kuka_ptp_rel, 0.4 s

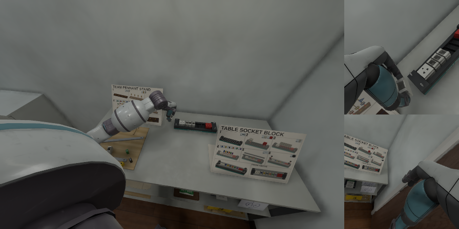R joints -56 51 129 138 117 -101 15, 150 -498 589, 0 0 -100, 100 0 0, 119, tips 21 -14 152, 30 130 154, 6 130 154. L joints 20 49 -12 115 31 -76 36, 616 390 123, -1 -1 -100, -99 -15 1, 24, tips 21 -27 153, 22 -86 155, 9 -56 79. Torso joints 548. Base. Head 34 44. Camera 123 47 731, 59 40 -70, 56 -83 0

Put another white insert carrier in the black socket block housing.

R: PTP_REL {A1 0.02, A2 -0.02, A3 0.14, A4 0.06, A5 0.11, A6 -0.05, A7 0.06}
L: PTP_REL {A1 11.59, A2 -13.19, A3 -9.65, A4 -6.16, A5 -14.60, A6 -10.16, A7 9.09}
L: GRIP(9.1)
